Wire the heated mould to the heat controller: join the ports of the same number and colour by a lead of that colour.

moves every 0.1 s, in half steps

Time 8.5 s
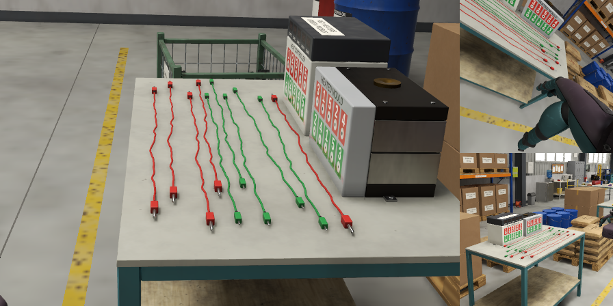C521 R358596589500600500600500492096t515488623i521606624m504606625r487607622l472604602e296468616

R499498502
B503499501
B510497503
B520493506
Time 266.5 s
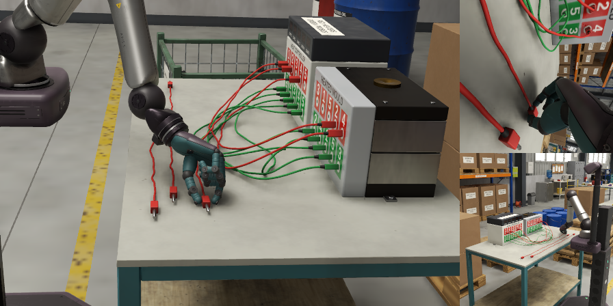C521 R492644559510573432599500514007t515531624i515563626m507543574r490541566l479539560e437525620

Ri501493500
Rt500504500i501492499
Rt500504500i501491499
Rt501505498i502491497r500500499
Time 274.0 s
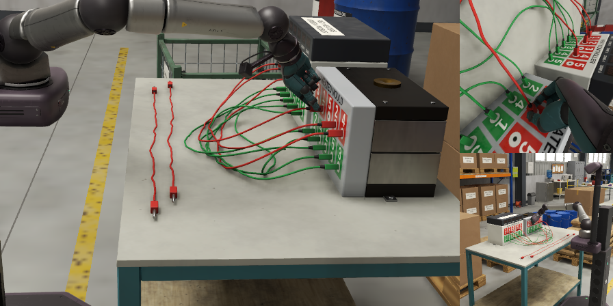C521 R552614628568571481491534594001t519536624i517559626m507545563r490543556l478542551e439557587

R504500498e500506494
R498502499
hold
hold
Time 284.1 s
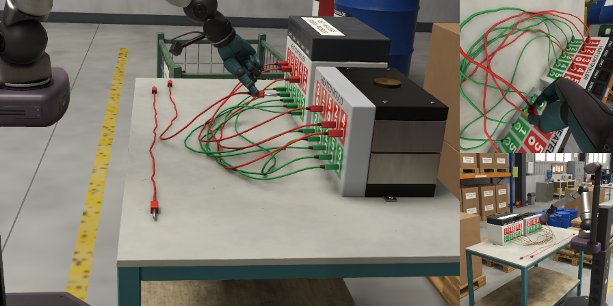C521 R518608633562568462513538591003t515534624i516557626m506545562r490543555l478542551e413513609

R569518561509460495500
R572520542507468495500
R572522524505478497500
R568522510501484498500t503523491i504478490
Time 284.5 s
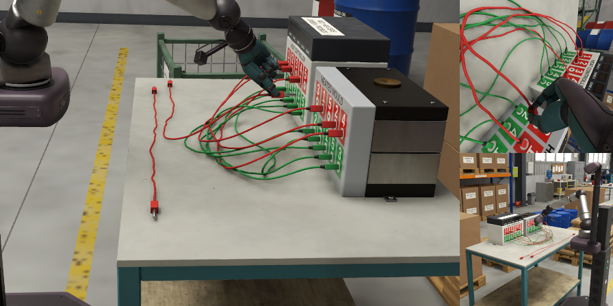C521 R530611642570568478496534594003t515534624i516557626m506545562r490543555l478542551e424525600

R561520502500488500500t502515495i502485494r500501500
R547516497t502512497i502488496
R527508499500496500500
hold
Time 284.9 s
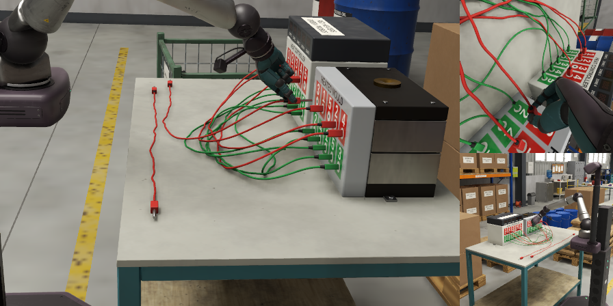C521 R539615642571568482491534594004t515533625i516558626m506545562r490543556l478542551e432532599

R500498500
hold
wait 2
R502498501499502502500
R504496501499506504500
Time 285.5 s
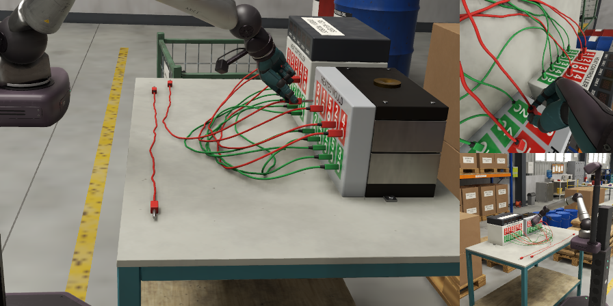C521 R540615642571568482490534594004t515533625i516558626m506545562r490543556l478542551e432533599

R509496502
R510496501
R510498501
R513498500
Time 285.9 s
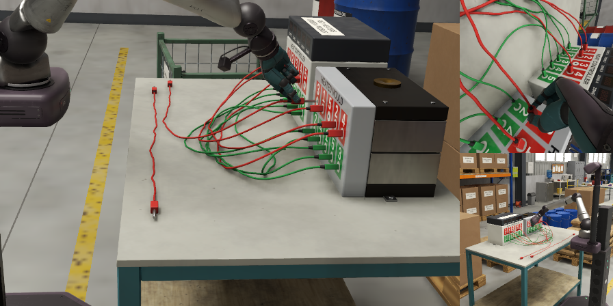C521 R541614642569570480492534594004t515533625i516558626m506545562r490543556l478542551e434532601

R517498501
R519498503
R513500503
hold
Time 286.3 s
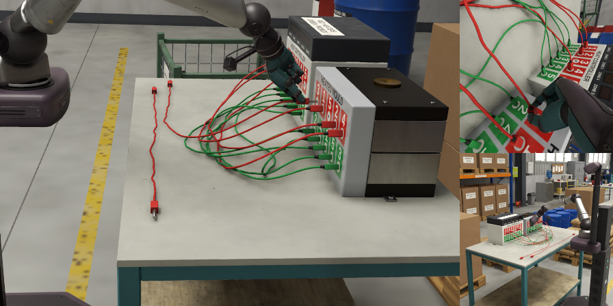C521 R544614643569570480492534594004t515533625i517558626m506545562r490543556l478542551e436534602

R501498498500500500500
Rt502515495i502484494
Rt502518494i502482493
R500498500t502520493i503479492
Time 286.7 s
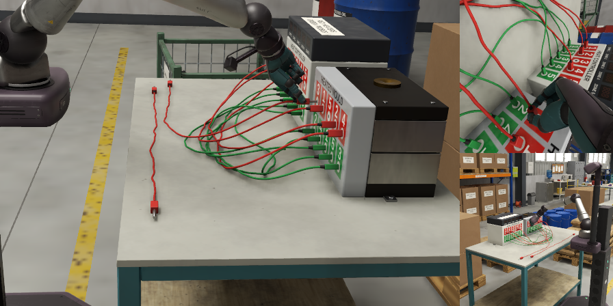C521 R544615643569570480492534594003t516534625i516558626m506545562r490543556l478542551e436534602

R504498501500500500500t504529487i506471485m500500501
R513498500t505535483i508465481
R520496498i507465480
R527496496
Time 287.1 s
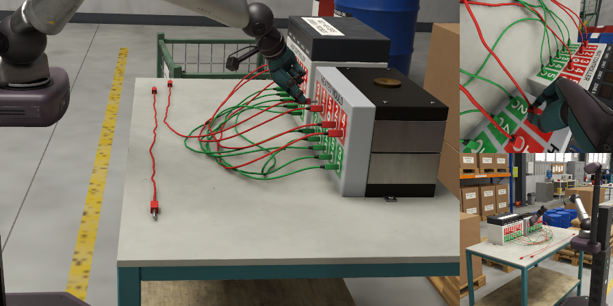C521 R546614643569570481492534594002t516534624i516557626m506545563r490543556l478542551e437535603

R527496496t504535482
R529494496
R532496496
R537498497
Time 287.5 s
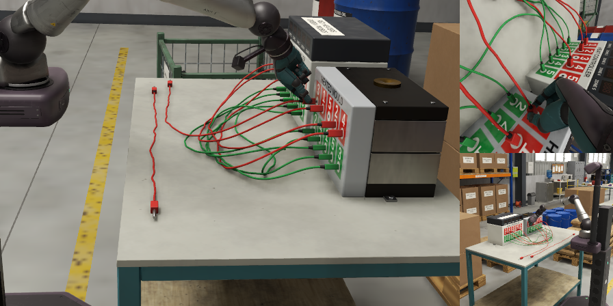C521 R549614643568571481491534594002t517535624i517558626m506545563r490543556l478542551e440537604

R531496497
hold
R517498496
R504500498
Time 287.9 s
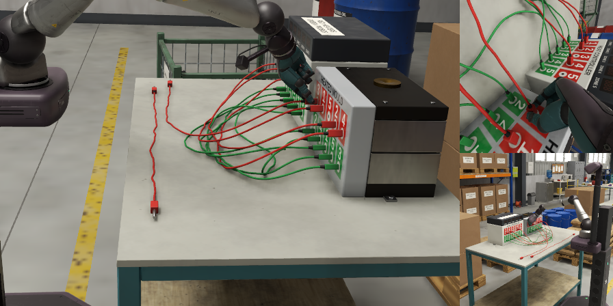C521 R550614643568571481491534594002t519535624i517558626m506545563r490543556l478542551e441538604

R498500499
hold
R501500498
hold
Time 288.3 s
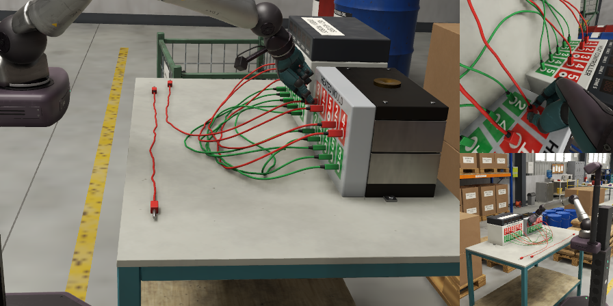C521 R550614643568570481491534594002t517535624i516558626m506545563r490543556l478542551e440537604

hold
Rt502527489i505472487
Rt500509497i501490497
Rt500499500i500501500
Rt500497500i500503500
Rt500496500i500505500
Rt499491500i499509499m500499505r500498504l500498503
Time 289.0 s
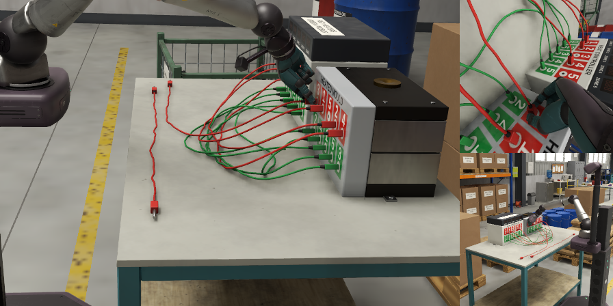C521 R551615643569570481492534594007t517531624i516561626m506546563r490543556l478542551e440538604

Rt498493500i499509499m500500504l501497505
Rt498497500i499505499m500499507r500498507l501498506
Ri500501500m500501504
Rm500498505r500500502l500500503
